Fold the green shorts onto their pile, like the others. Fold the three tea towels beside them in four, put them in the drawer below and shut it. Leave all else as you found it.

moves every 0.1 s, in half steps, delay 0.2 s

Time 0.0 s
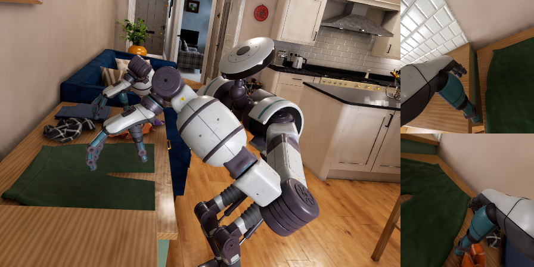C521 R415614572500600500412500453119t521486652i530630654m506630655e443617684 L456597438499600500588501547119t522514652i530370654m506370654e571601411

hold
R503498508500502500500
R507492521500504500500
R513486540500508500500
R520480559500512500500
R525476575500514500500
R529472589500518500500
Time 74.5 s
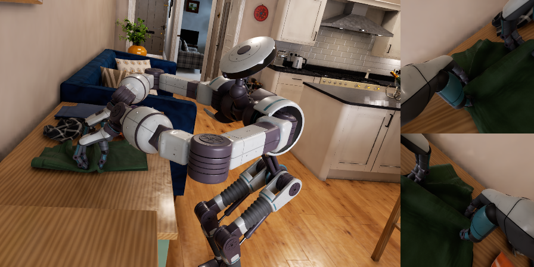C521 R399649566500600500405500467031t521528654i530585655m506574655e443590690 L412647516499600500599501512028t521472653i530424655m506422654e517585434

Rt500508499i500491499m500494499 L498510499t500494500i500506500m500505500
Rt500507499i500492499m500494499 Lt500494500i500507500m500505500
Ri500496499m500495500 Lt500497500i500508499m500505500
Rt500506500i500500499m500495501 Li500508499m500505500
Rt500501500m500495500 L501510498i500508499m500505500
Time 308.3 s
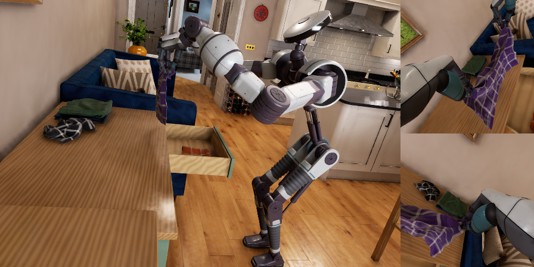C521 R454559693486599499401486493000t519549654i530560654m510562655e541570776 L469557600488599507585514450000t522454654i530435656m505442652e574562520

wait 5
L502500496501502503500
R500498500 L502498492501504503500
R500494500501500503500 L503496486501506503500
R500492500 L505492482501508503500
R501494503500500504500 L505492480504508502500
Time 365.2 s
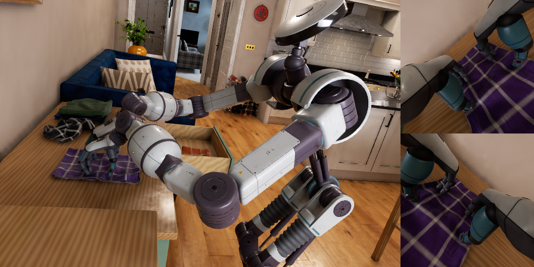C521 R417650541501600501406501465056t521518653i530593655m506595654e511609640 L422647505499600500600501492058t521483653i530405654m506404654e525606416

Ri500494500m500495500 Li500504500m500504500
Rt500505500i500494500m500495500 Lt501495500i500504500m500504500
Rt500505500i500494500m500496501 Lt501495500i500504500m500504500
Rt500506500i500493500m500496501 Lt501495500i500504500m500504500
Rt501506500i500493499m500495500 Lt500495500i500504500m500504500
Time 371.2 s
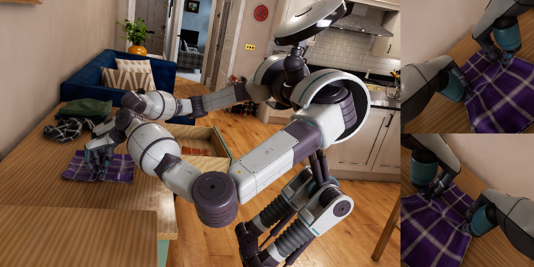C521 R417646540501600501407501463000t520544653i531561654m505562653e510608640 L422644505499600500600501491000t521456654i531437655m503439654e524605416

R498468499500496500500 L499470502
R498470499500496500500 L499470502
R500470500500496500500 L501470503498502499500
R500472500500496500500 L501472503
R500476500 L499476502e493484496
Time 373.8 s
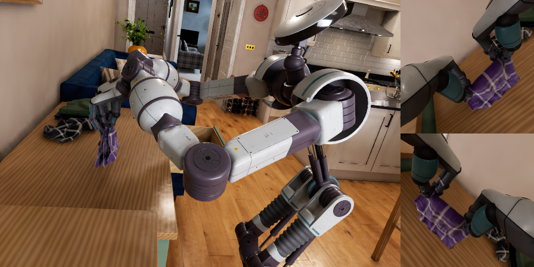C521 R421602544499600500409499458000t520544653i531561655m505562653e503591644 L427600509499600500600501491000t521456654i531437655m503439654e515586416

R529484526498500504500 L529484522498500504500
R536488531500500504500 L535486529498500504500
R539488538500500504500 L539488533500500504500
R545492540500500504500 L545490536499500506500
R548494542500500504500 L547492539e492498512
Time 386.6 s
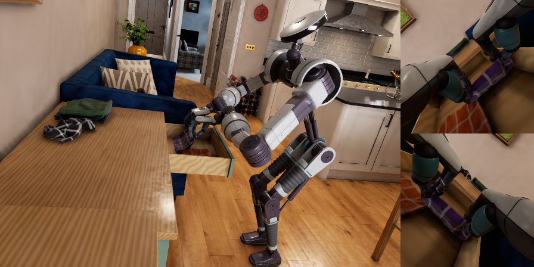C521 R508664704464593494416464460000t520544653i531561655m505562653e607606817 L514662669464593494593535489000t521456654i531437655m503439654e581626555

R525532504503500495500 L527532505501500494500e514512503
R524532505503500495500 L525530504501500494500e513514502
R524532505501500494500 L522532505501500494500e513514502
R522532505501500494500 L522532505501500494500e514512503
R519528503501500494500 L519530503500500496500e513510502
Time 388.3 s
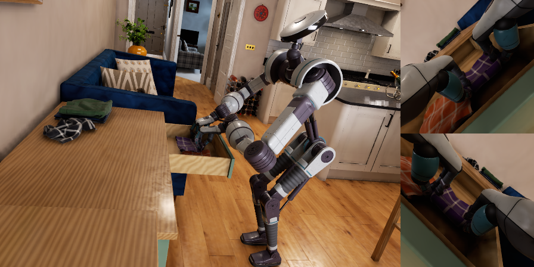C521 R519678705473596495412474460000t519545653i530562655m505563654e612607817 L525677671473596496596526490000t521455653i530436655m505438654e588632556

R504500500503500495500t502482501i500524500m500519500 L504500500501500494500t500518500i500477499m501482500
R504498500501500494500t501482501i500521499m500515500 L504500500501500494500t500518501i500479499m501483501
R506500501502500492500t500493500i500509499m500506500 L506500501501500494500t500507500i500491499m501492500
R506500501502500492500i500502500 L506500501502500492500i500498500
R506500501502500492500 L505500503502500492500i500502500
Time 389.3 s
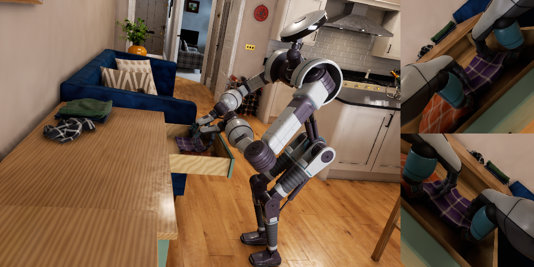C521 R522678706485599497410485459039t521528653i530587655m506588654e608604818 L528677671485599498598515490039t521472653i530413654m506413654e587631556

R504500500 L504500500501500494500
R503498499500500496500 L504500500500500496500
R504500500500500496500 L502500501499500497500e493496501
Le493496501
hold
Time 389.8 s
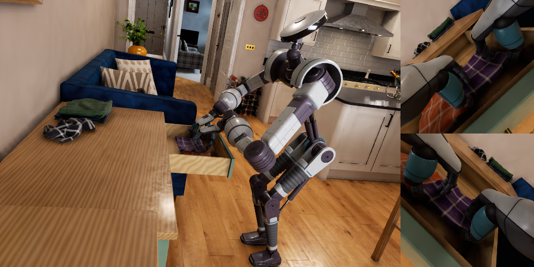C521 R524678706490599498409490459039t521528653i530587655m506588654e606603818 L529677671489599498599511490039t521472653i530413654m506413654e587631556

hold
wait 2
R500488500 L503488499501500498500
R500476500501500498500 L503474499
R500460500502500496500e484474510 L502458501502500496500
R502448501502500496500 L502448501500500496500
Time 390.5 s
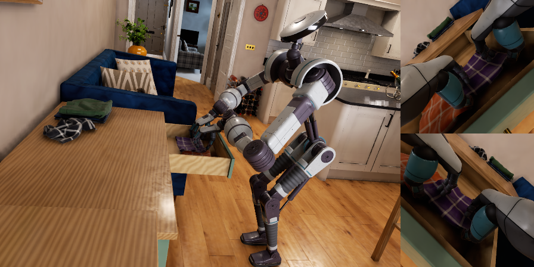C521 R524677706490599498409490459039t521528653i530587655m506588654e606602818 L530675671490599498599510490039t521472653i530413654m506413654e586630556

R500434500500500496500 L500436500501500494500e472478502
R500428500501500494500 L498428499501500494500e468474502
R496424500501500494500 L496426498501500494500e470472503
R492426498501500494500 L492428494501500494500e472474502
R484424496 L485430486e474470494
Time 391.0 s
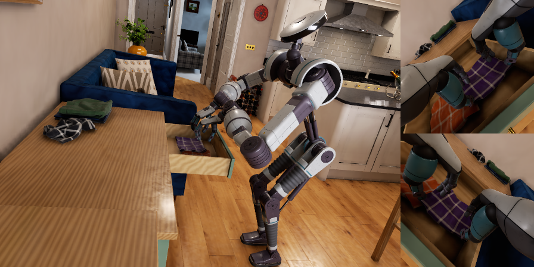C521 R524661706494600499409494459039t521528653i530587655m506588654e601593821 L530659671494600499599506490039t521472653i530413654m506413654e580625556

R478426491502500496500 L477430475500500496500e476466486
R468426488502500496500 L471430470500502496500e479460480
R464430486500500496500 L469436464500502496500e483460476
R462432487500500496500 L465440462500502496500e487462473
R462438487 L466444461e489462472
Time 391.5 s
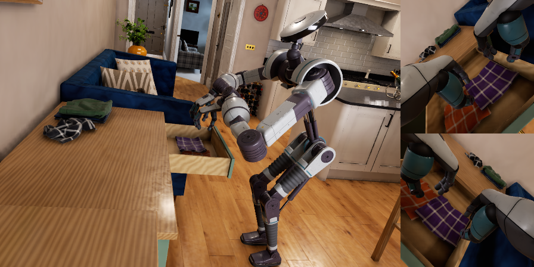C521 R519642704498600500409498459039t521528653i530587655m506588654e593590819 L525641666498600500599502489039t521472653i530413654m506413654e574616552

R462440486501502498500 L469446460
R462444486 L470450458501502498500
R460448482 L470452453
R456450480500502500500 L469454451500502500500
R454452479500504500500 L469456446
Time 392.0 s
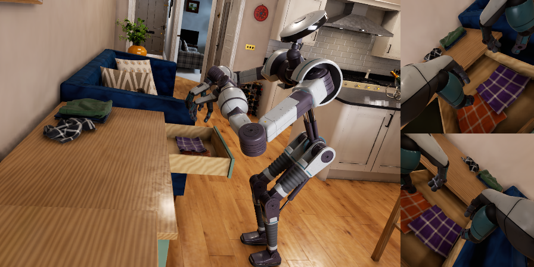C521 R509626701500600500409500460039t521528653i530587655m506588654e581593813 L517627655500600500599500488039t521472653i530413654m506413654e573607544

R454452479 L467456445500502500500e511462461
R451454478502502501500 L467460441e514462458
R450458475502504501500 L468464439e519466458
R454466475 L470470440500502500500e519472462
R457472478 L472476445e519476467
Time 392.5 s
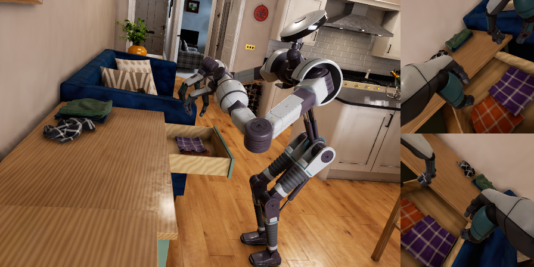C521 R496613695500600500408500462039t521528653i530587655m506588654e567595802 L509615641500600500599500486039t521472653i530413654m506413654e576598534

R468480484 L478482460
R476484490499502502500 L485486472
R488492496 L494494486
R496498498
hold
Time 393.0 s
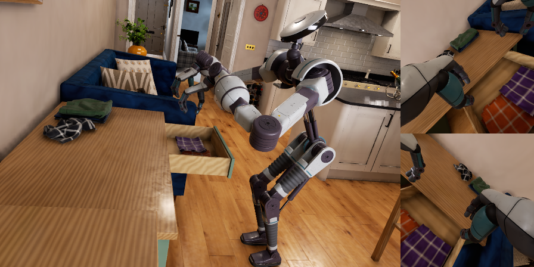C521 R487607690500600500407500464039t521528653i530587655m506588654e560596795 L503610629501600500599499486039t521472653i530413654m506413654e580594528

hold
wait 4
B500501500
B500504500
B501507500
R500500496 B501511500
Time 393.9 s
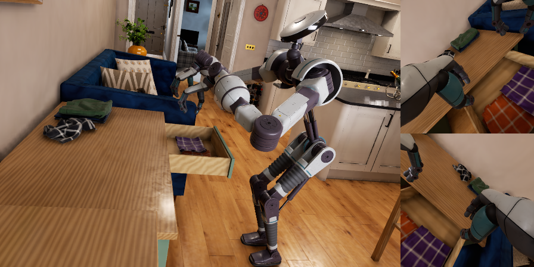C521 R487608690500600500407500464039t521528653i530587655m506588654e560596795 L503610629500600500599500486039t521472653i530413654m506413654e580594528

B502515500
B502518500
B503521500
B503525500
B503528500
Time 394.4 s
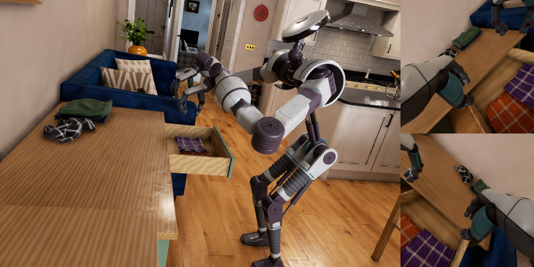C521 R488608682500600500407500464039t521528653i530587655m506588654e560596786 L503610621500600500599500486039t521472653i530413654m506413654e580594520

B503530500
B504533500
B504535500
B504537500
B504538500
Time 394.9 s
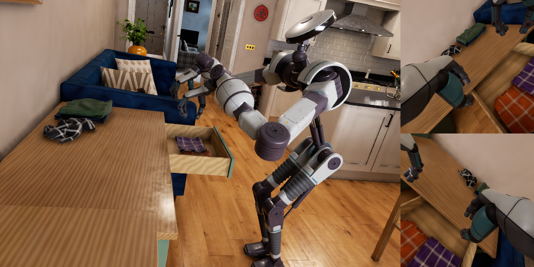C521 R489608663500600500407500464039t521528653i530587655m506588654e561596770 L504610602500600500599500486039t521472653i530413654m506413654e581594503

B505539499
B505539499
B505540500
B504540500
B504540500
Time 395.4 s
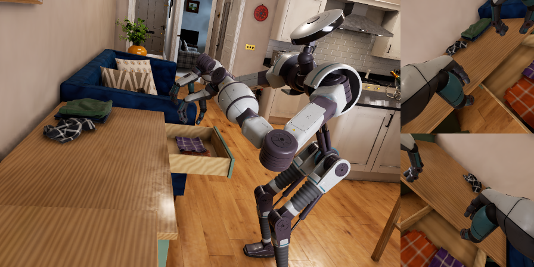C521 R489608645500600500407500464039t521528653i530587655m506588654e562596750 L505610584500600500599500485039t521472653i530413654m506413654e582594483

B504539500
B504538500
B504537500
B504535500
B504533500
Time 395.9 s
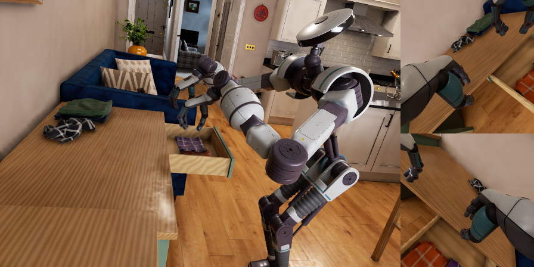C521 R491608624500600500407500464039t521528653i530587655m506588654e564596729 L506610563500600500599500485039t521472653i530413654m506413654e583594462

B504530500
B503527500
B503524500
B502521500
B502518500
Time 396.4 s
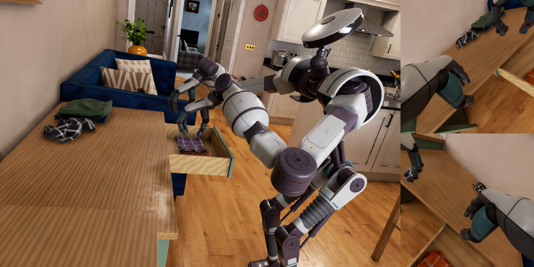C521 R491608608500600500407500464039t521528653i530587655m506588654e564596714 L507610548500600500599500485039t521472653i530413654m506413654e583594447

B502515500
B502511500
B501507500
hold
B504503500
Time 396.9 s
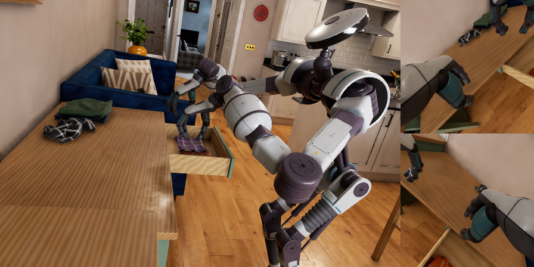C521 R492608601500600500407500464039t521528653i530587655m506588654e564596706 L507610540500600500599500485039t521472653i530413654m506413654e584594440

R501500503 B514506499
B527511499
B539516500
B548520500
B555522500
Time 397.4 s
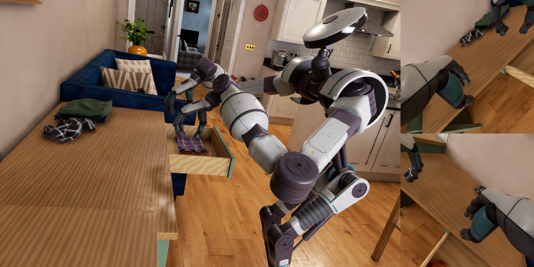C521 R484607597499600500407499464039t521528653i530587655m506588654e556596701 L499609536500600500599500485039t521472653i530413654m506413654e575594434

B559524499
B561525499
B559524499
B555523500
B549520500
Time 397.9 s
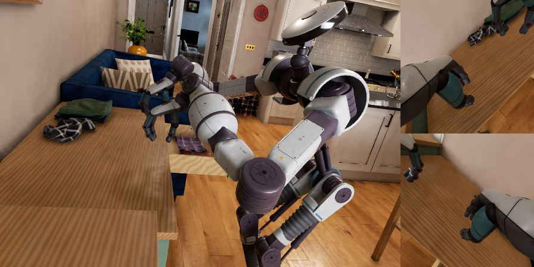C521 R455608579500600500407500464039t521528653i530587655m506588654e528596684 L470610519500600500599500485039t521472653i530413654m506413654e546594417

B541516499
B530512499
B518507500
hold
hold
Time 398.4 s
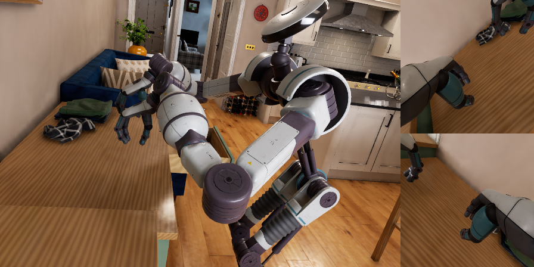C521 R436608568500600500407500464039t521528653i530587655m506588654e510596673 L451611507501600500599499485039t521472653i530413654m506413654e528594406

hold
hold
hold
hold
hold
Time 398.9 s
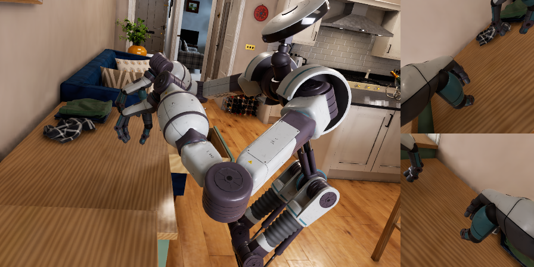C521 R437608569500600500407500464039t521528653i530587655m506588654e510596673 L452610508500600500599500485039t521472653i530413654m506413654e528594407

hold
hold
hold
R490500511t500499501i500502500m500501501 L487500507t500501500i500499500m500499500
R478500525t500497501i500504500m500504501 L475500519t500503500i500496500m500496500
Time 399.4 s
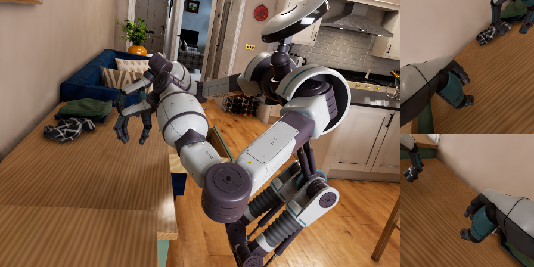C521 R437608569500600500407500464039t521528653i530587655m506588654e510596673 L452610508500600500599500485039t521472653i530413654m506413654e528594406

R464502545499502502500m500503500 L460502531501502503500
R453504557t500498500 L448504541500504504500
R444506566498502504500 L435504548502504505500
R438506570 L427504553502504505500t500501500
R437510571498502504500 L421506554501504507500e454498555
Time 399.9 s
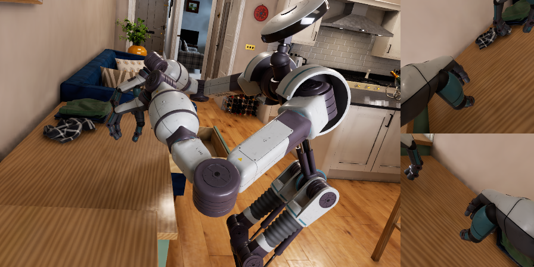C521 R427608580499600500406499465045t521525653i530591655m506591654e514594678 L441610516498600501599502483045t521475653i530409654m506409654e520595415

R437512567 L419506553501504507500e454496555
R440512562498502504500 L420506552501504507500e459498555
R442512558 L421510550501504507500e462500557
R442512554500502504500 L419506549501504507500e462496557
R444514548 L420510547502504505500e464494558
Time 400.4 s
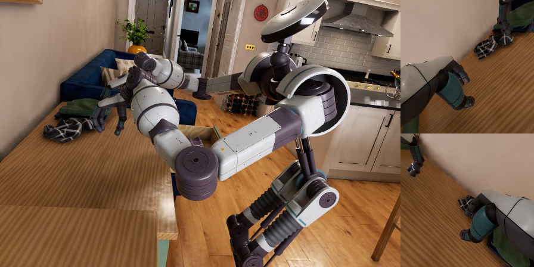C521 R411611597497600498406497466046t521525653i530591655m506591654e517592682 L420612530494600501598506479046t521475653i530409654m506409654e508594430

R446516545 L418514546501506503500
R445518542500500500500 L415514544502508501500
R447526538501500498500 L416520543500508500500
R448526537501500498500 L416522543500508500500
R450526533503500499500 L417522541500508500500
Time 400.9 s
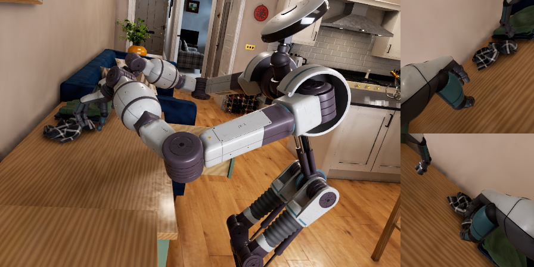C521 R397616609497600498406497466046t521525653i530591655m506591654e514592679 L398615542494600502596506474046t521475653i530409654m506409654e498591448

R453528530503502499500 L418524539502508501500e468478571
R458528526501502498500 L422524535501508503500
R463524520501500498500 L432522528499508502500
R471518512 L449518521
R481512506 L464512513502502501500
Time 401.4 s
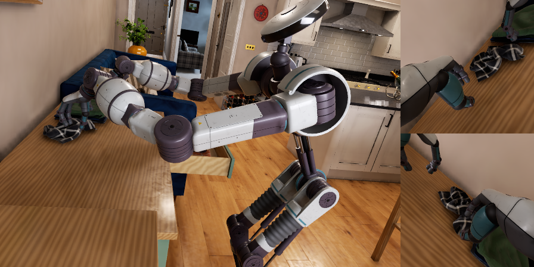C521 R384624617500600499406500466046t521525653i530591655m506591654e509593674 L376622552496600501594504466046t521475653i530409654m506409654e491586467

R492508503 L481504506501502503500
hold
hold
L501500498
hold
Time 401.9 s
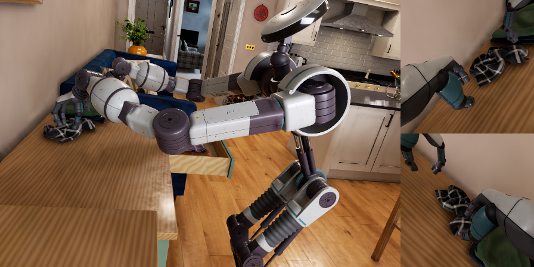C521 R383625617500600500406500466046t521525653i530591655m506591654e508594672 L373623554495600502593506465046t521475653i530409654m506409654e489585472

hold
hold
R501500503
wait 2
R498500499501500498500
hold
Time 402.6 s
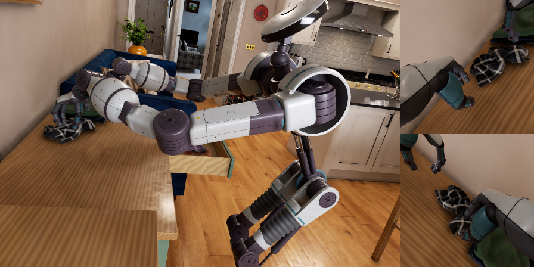C521 R383625618500600500406500466046t521525653i530591655m506591654e508594673 L373623554495600502593506465046t521475653i530409654m506409654e489585472

B504500500
B516500500
B529500500
R492508498 B534500500
B526500500
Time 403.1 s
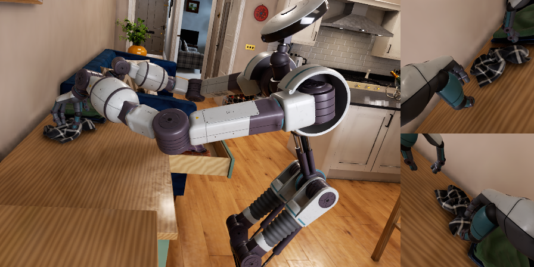C521 R380624617500600500406500466046t521525653i530591655m506591654e502594672 L371621553494600502593506465046t521475653i530409654m506409654e484585471

R498502499500500500500
R512488504
hold
hold
hold
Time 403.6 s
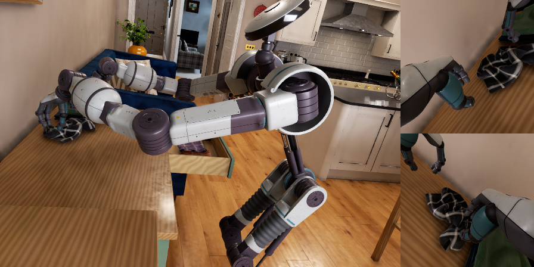C521 R370625616500600500406500466046t521525653i530591655m506591654e496594671 L360623552495600502593505465046t521475653i530409654m506409654e477585470

hold
hold
R504494500
hold
hold
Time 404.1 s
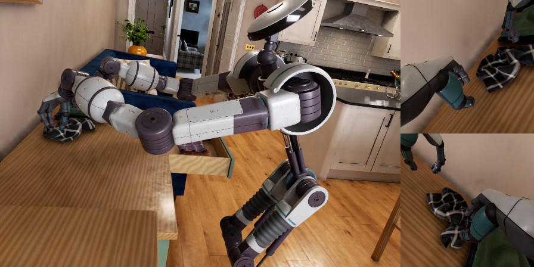C521 R370626616500600500406500466046t521525653i530591655m506591654e496594670 L360623552495600502593505465046t521475653i530409654m506409654e477585470

R500506500500496500500t500502500i500498500m500499500 L497508505t500499500m500501500
R503510499500492500500t500503500 L496512512t500498500m499500500
R509512500500486500500t501507499i500496499m500498500 L499514520499502497500t501492499i500504500m500502500
R513514500500480500500t500501500i500499500m500499500 L503516526t500498500i500502500
R515518501500476500500m500499500 L502522532499502497500t500494500i500504500m500502500
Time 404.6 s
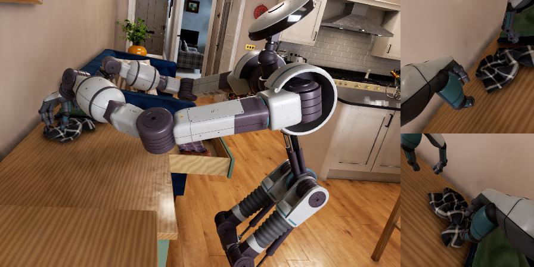C521 R371626615500600500407500463042t521527653i530590655m506590654e497594671 L361624553495600502593505465044t521474653i530409654m506409654e477585472

R516522499500474500500 L499528538499502497500t500503500i500500501
R516524499500472500500 L499530538497502496500t500502500i500499500e493488537
R518524500501472498500 L501530538497502496500i500499500e491476531
R516520499501476498500 L499524533499502497500e489472526
R514516498500478500500 L501522530e491478522
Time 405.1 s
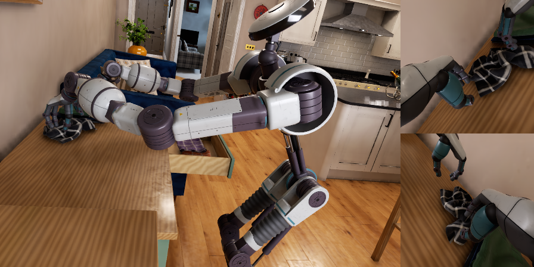C521 R375632615500600501418500442041t522528653i530589655m506589654e499595672 L361631562498600500593502463040t521472653i530411655m506411654e476583481

R512514499498484499500 L499516520501500498500e494482517
R506508501498488499500 L499510515e495486513
R503506499
L501502503500500500500
hold
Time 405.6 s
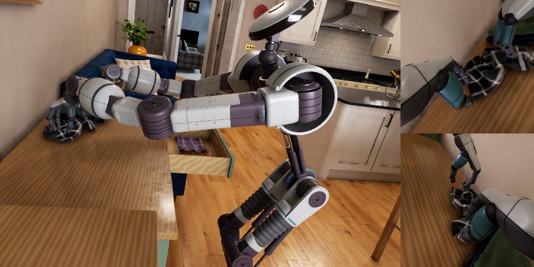C521 R378635615500600500429500430041t521528653i530589655m506589654e499596672 L361635568500600500593500462041t521472653i530411655m506411654e474579486

hold
R502502501 L500504500
R502506501 L499508502e497492501
R500512500 L499514502e497488501
R500514500 L499516502e496490503
